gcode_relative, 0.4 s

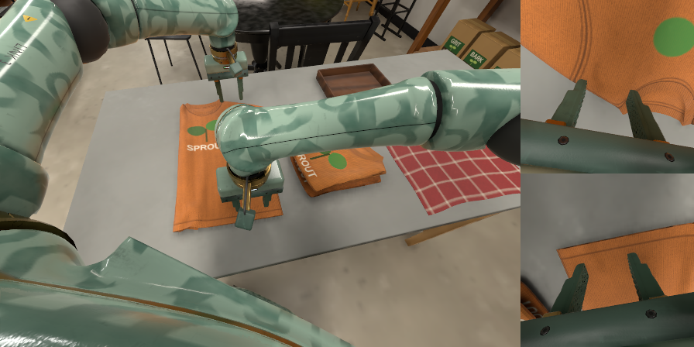R 335 114 49, 0 0 -100, -56 83 0, 50. L 642 323 48, 1 0 -100, -56 83 -1, 50. Base. Camera 175 27 455, 49 21 -84, 39 -92 0

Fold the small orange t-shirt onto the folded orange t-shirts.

T1 G91 G1 X0.3 Y1.5 Z-24.2 A-0.1 B0.1 C0.4 S50.1
T2 G91 G1 X3.0 Y-1.5 Z-24.2 A0.1 B-0.1 C0.5 S50.2
